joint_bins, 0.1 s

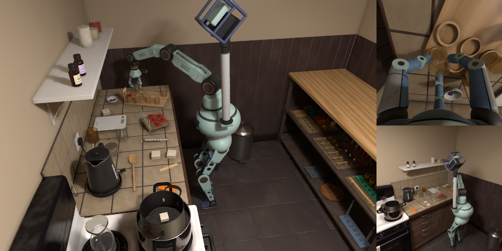R joints 36 53 54 3 69 -106, 539 -387 996, 0 0 -100, 35 94 0, 38, tips 0 -27 146, 24 14 146, -22 13 146. Torso joints 315. Base. Camera 328 1704 2034, -8 -81 -57, -99 11 -2

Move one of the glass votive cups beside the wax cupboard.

128 134 119 128 132 128 41 128 128 128 128 128 128 128 128 128 128 128 128 128
